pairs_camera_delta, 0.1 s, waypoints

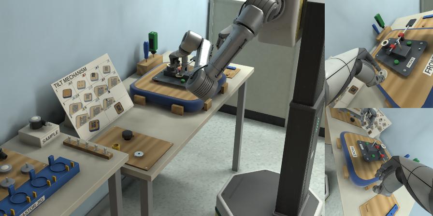R 352 -317 2547, 0 88 47, -98 9 -17, 26, tips 15 29 134, 26 72 136, 7 72 135, -11 43 71. L 85 -178 2299, 0 88 47, 58 38 -72, 6, tips 16 -36 134, 16 -70 136, 7 -48 68, -11 -46 61. Base. Camera 1116, 0 -88 -48

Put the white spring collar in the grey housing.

R: position x=+0 y=+0 z=-1 rotation rx=+0.0 ry=+0.4 rz=+0.2 grip=+1 thumb thumb_x=+0 thumb_y=-1 thumb_z=-1 index index_x=+0 index_y=+0 index_z=+0 middle middle_x=+0 middle_y=+0 middle_z=+0 ring ring_x=+0 ring_y=+0 ring_z=+0 | L: position x=+10 y=-22 z=+20 rotation rx=+0.0 ry=+1.5 rz=+0.3 grip=-6 thumb thumb_x=+1 thumb_y=-8 thumb_z=-2 index index_x=+1 index_y=+10 index_z=-3 middle middle_x=+0 middle_y=+0 middle_z=+0 ring ring_x=+0 ring_y=+1 ring_z=+0 | base forward=+0 left=+0 turn_left=+0.0
